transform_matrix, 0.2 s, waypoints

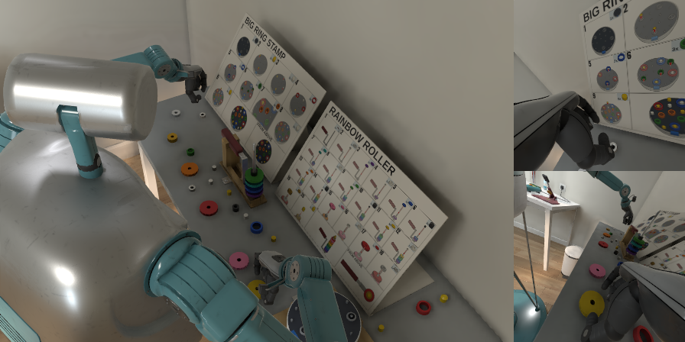R 316 -151 816, -25 18 -95, 57 82 1, 31, tips 16 15 108, 16 79 108, 7 44 74. L 669 384 876, 13 -28 -95, -91 -42 0, 12, tips 18 -28 107, 17 -66 107, 6 -44 75. Base. Camera -254 -628 1975, 53 45 -72, 66 -75 1
right matrix: -0.782 0.571 -0.249 0.316 0.543 0.821 0.179 -0.151 0.306 0.005 -0.952 0.816; gripper: 0.031; thumb: 0.016 0.015 0.108; index: 0.016 0.079 0.108; middle: 0.007 0.044 0.074
left matrix: 0.403 -0.906 0.129 0.669 -0.862 -0.423 -0.280 0.384 0.308 0.001 -0.951 0.876; gripper: 0.012; thumb: 0.018 -0.028 0.107; index: 0.017 -0.066 0.107; middle: 0.006 -0.044 0.075
base: 0.000 0.000 0.000

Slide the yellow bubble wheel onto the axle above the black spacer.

right matrix: -0.782 0.572 -0.249 0.313 0.543 0.821 0.179 -0.149 0.307 0.005 -0.952 0.806; index: 0.016 0.079 0.109
left gripper: 0.013; thumb: 0.018 -0.028 0.106; index: 0.017 -0.067 0.107
